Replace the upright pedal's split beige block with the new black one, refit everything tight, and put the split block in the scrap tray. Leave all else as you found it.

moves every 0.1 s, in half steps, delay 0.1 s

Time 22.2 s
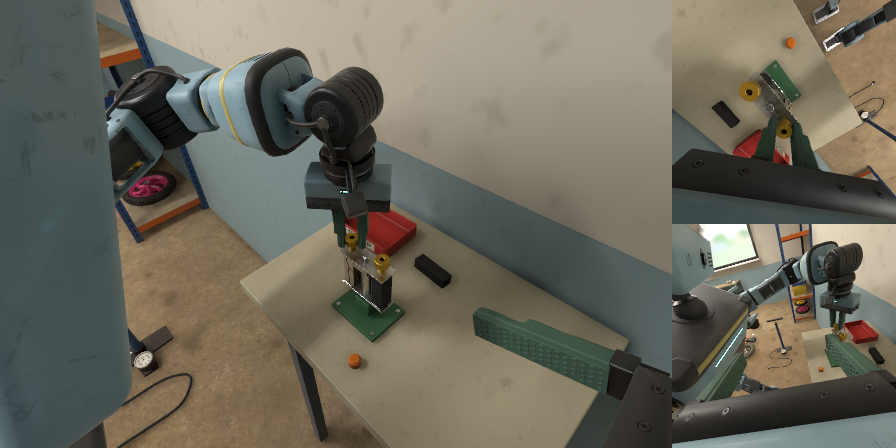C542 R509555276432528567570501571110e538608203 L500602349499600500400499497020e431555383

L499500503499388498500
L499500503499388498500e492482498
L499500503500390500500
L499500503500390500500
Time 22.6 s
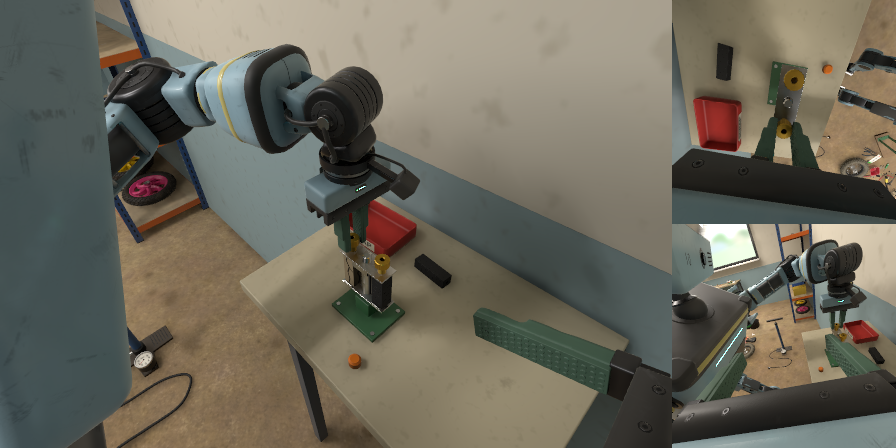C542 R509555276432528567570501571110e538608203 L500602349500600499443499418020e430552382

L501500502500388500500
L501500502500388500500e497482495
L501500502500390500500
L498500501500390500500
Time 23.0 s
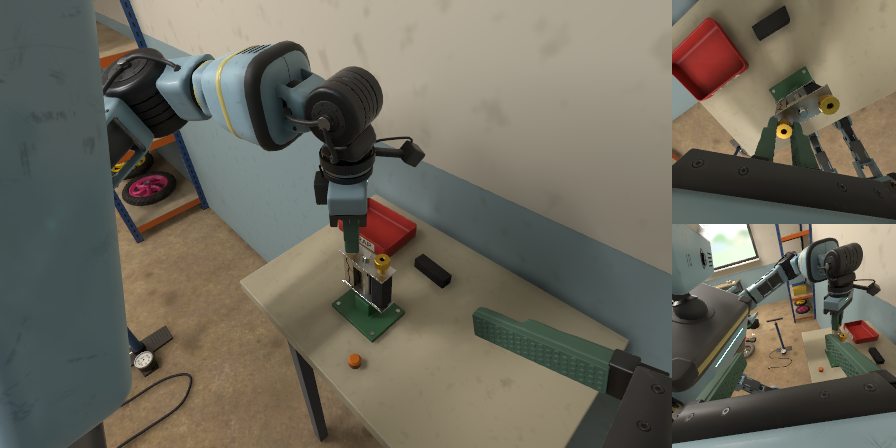C542 R509555276432528567570501571110e538608203 L500602349499600500513500401020e430548381

L500500500499390498500e494480494
L500500500499390498500
L500500500499392498500
L500500500499392498500
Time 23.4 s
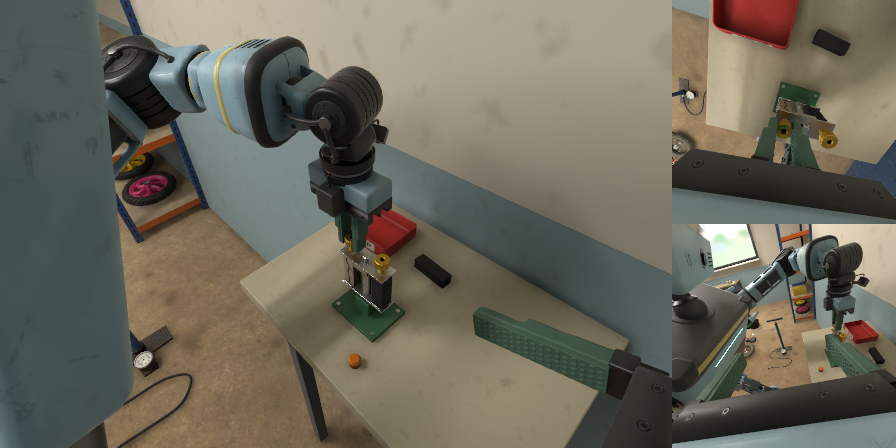C542 R509555276432528567570501571110e538608203 L500602349499600500583500444020e429545380

L500500500499392498500e495476492
L500500500499390498500
L500498500499390498500
L500498500499388498500
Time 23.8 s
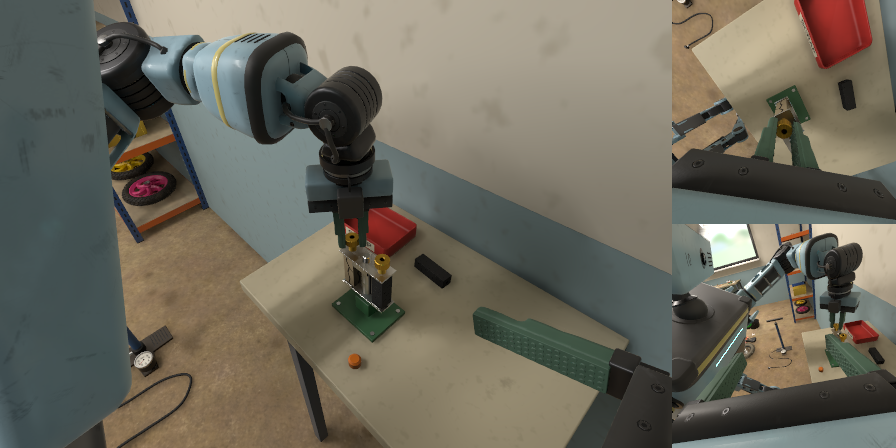C542 R509555276432528567570501571110e538608203 L500602349499600500597501523020e428540378

L500498500499398498500
L500498500500438500500e497484492
L500498500500478500500
hold
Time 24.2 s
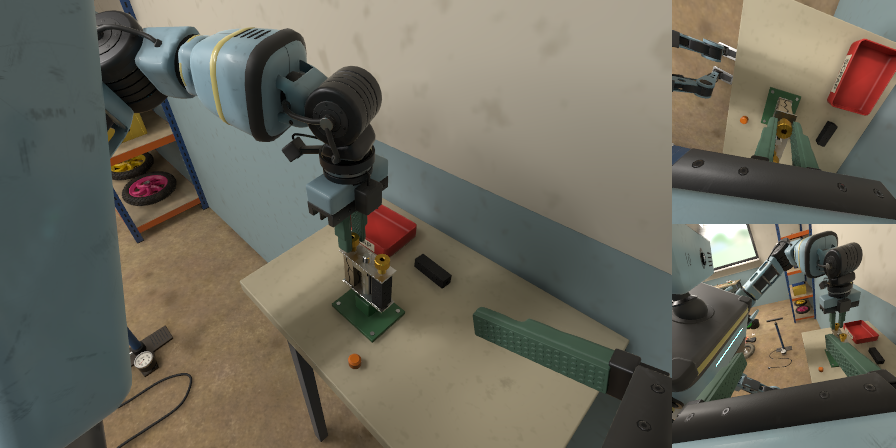C542 R509555276432528567570501571110e538608203 L500602349499600500568501573020e428537376

hold
L500498500500548500510
L500498500500594500500
L500500500500608500500
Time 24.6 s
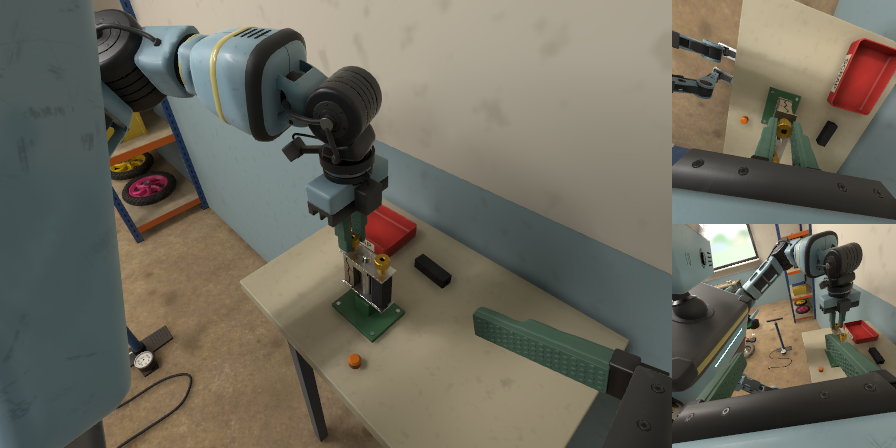C542 R509555276432528567570501571110e538608203 L500601349500600500589501546030e428539378

L501502502500610500500e503518508
L500500500500610500500
L500500500502610499500
L500502500502610499500
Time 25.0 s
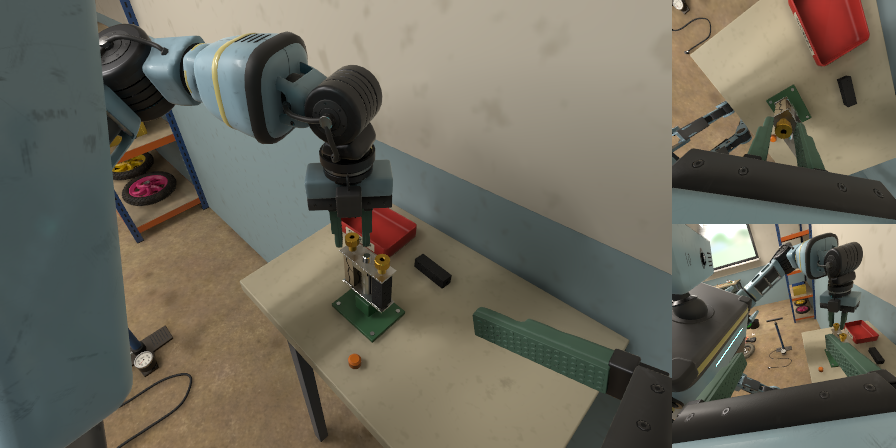C542 R509555276432528567570501571110e538608203 L500601349500600499594500465030e428544380

L500502500501610502500
L500500500501608502500e502516506
L500500500500608500500
L500500500500610500500
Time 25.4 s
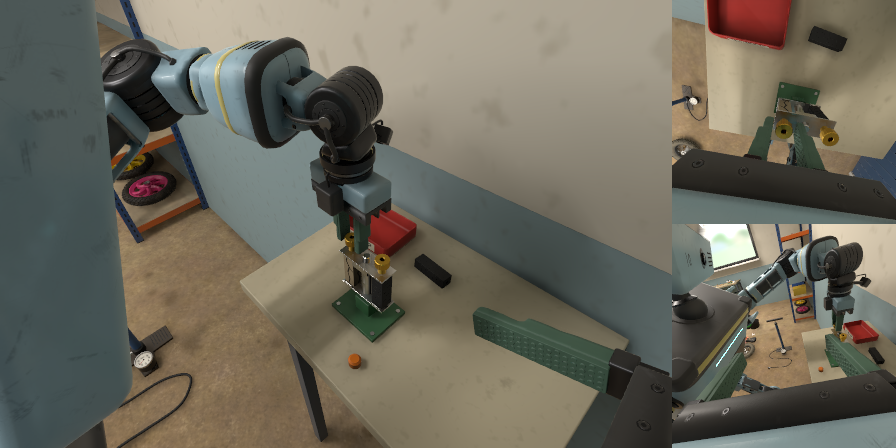C542 R509555276432528567570501571110e538608203 L500601349500600500547500412030e429548381

L500500500500612500500e502512503
L500500500500610500500
L500500500500608500500
L500500500500610500500
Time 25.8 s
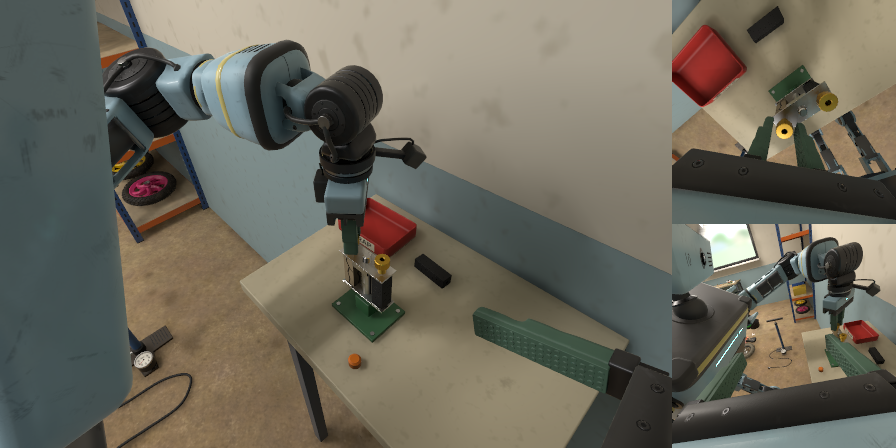C542 R509555276432528567570501571110e538608203 L500601349499600499465499406030e430552382

L500500500502610499500e504512502
L500500500502610499500
L500500500500608500500
L500502500501608502500e503508501
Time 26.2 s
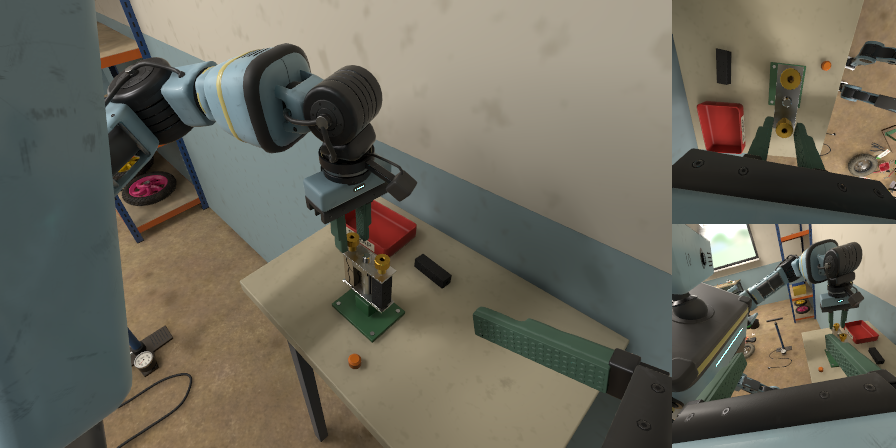C542 R509555276432528567570501571110e538608203 L500601349500600499407500463030e431555383

L500502500501610502500
L500500500500612500500
L500500500500610500500
L498500501500610500500
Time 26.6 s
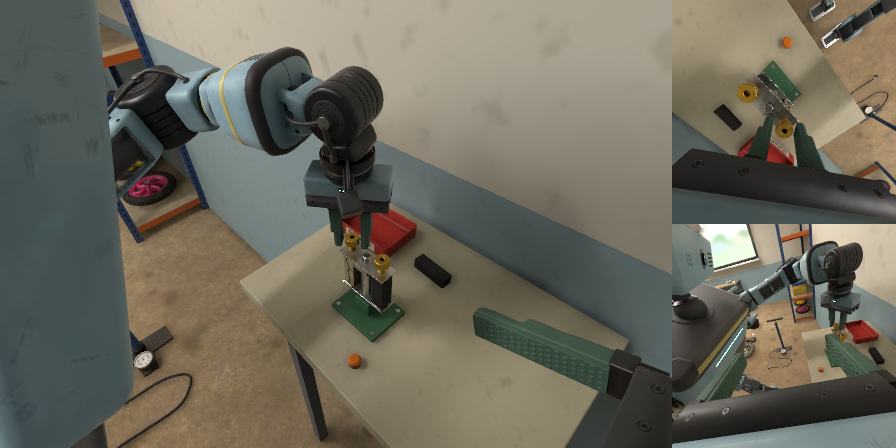C542 R509555276432528567570501571110e538608203 L500601349500600499410500544030e431558383

L500500500501610502500e503508501
L500500500501610502500
L500500500500606500500
L500502500500578500500
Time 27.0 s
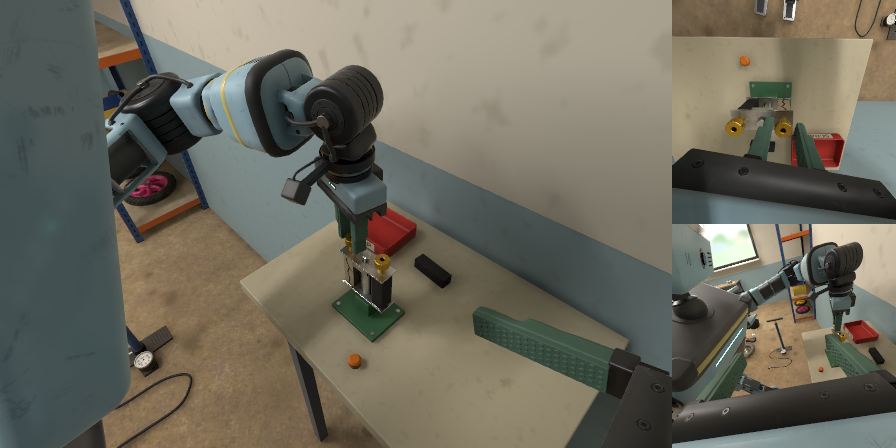C542 R509555276432528567570501571110e538608203 L500601349499600499472500596030e432560384

L500500500500542500470
L500500500500506500500
L500500500500476500500e496492500
L501500502500438500500
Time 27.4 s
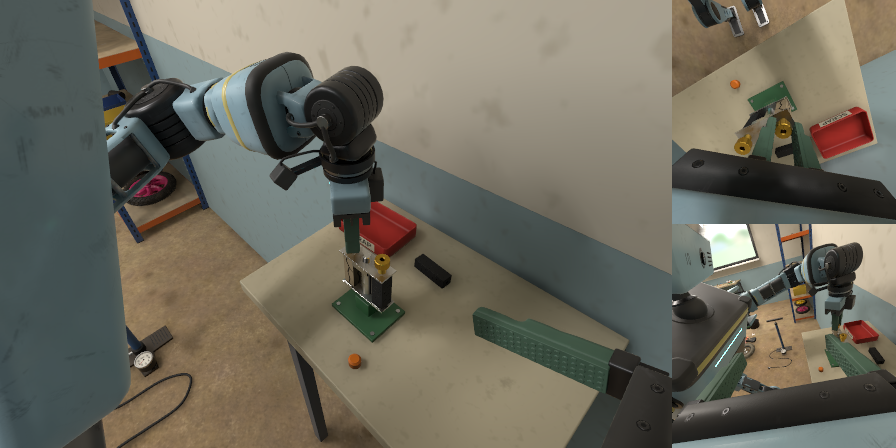C542 R509555276432528567570501571110e538608203 L500601349499600499491501600020e432560384

L501500502500406500500
L501500502500390500500
L501500502500388500500e494484499
L499500503500390500500
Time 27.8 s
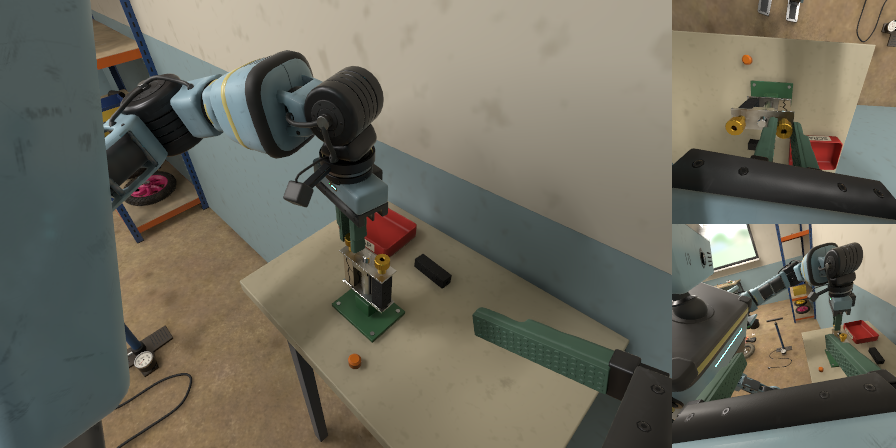C542 R509555276432528567570501571110e538608203 L500601349499600499432500573020e432558383

L499500503500388500500
L500500500500390500500
L500500500500390500500e498484497
L500500500500390500500
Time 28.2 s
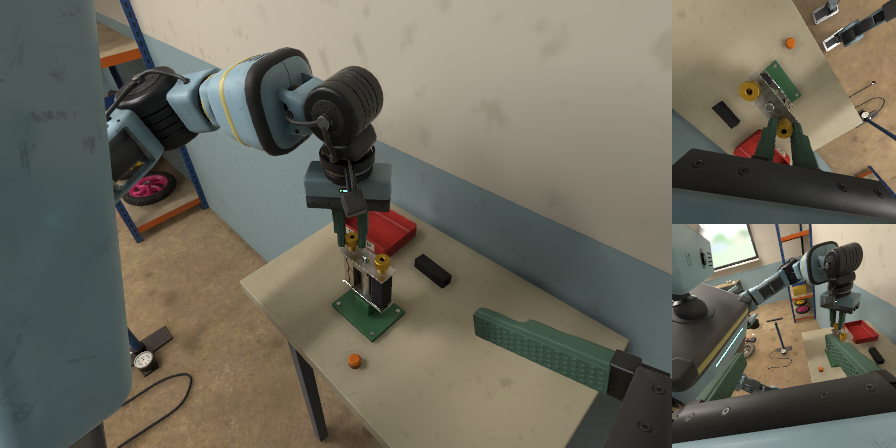C542 R509555276432528567570501571110e538608203 L500601349499600499401499488020e431555383

L500500500500390500500
L501500502500392500500e495480496
L501498502500390500500
L501498502500388500500
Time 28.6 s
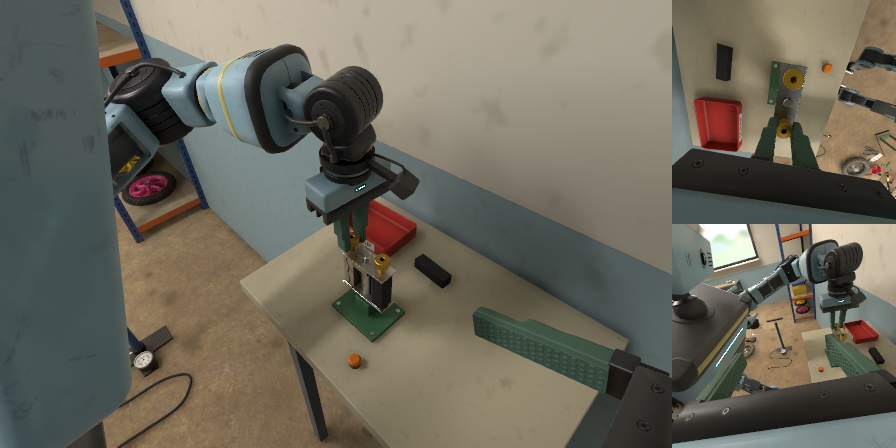C542 R509555276432528567570501571110e538608203 L500601349499600500443499418020e430552382

L501498502500390500500
L501498502499390498500
L501498502499390498500e497482495
L501498502500392500500
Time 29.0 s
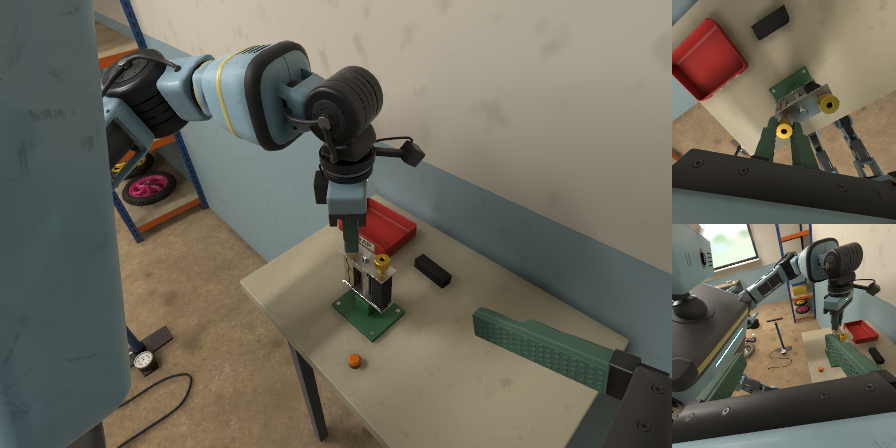C542 R509555276432528567570501571110e538608203 L500601349499600499513499401020e429549381

L501498502500390500500
L501498502500388500500e496478493
L501498502500390500500
L501498502499390498500
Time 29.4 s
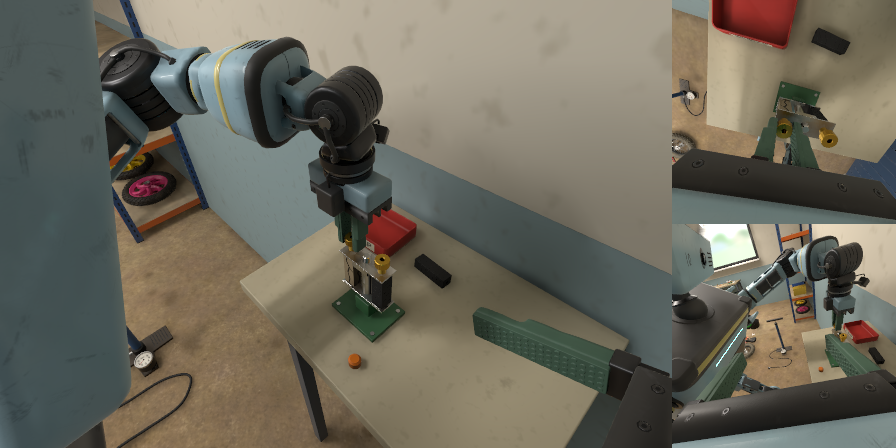C542 R509555276432528567570501571110e538608203 L500601349499600499582500443020e429545380

L501498502499390498500e495478492
L501498502500390500500
L501498502500388500500
L501498502500390500500
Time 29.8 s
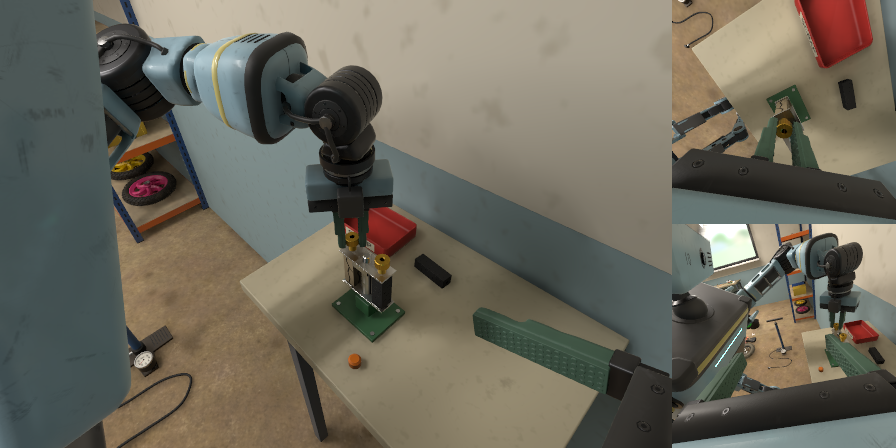C542 R509555276432528567570501571110e538608203 L500601349499600499598501522020e428541378

L501498502500398500500e497476488
L501498502500436500500
L501498502500476500500
hold
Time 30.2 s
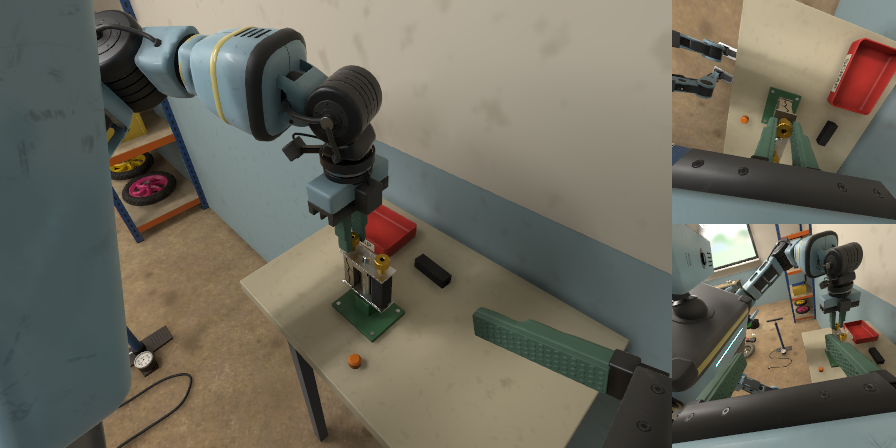C542 R509555276432528567570501571110e538608203 L500601349499600499568501574020e428537377

hold
L500498500500548500510
L500498500500594500500
L500498500500610500500
